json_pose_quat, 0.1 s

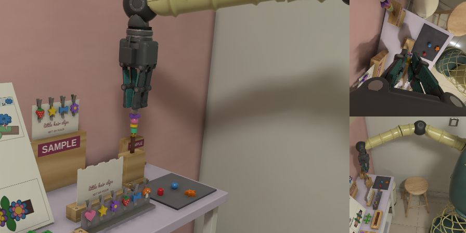R 878 243 216, 0 0 -100, -88 -48 0, 13. Camera -65 674 435, 84 -49 -24, -48 -87 8
{"arm": {"position": [0.878, 0.243, 0.216], "rotation": [0.000, 0.860, -0.510, 0.000], "gripper": 0.013}}

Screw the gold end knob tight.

{"arm": {"rotation": [0.000, 0.724, -0.690, 0.000], "gripper": 0.009}}
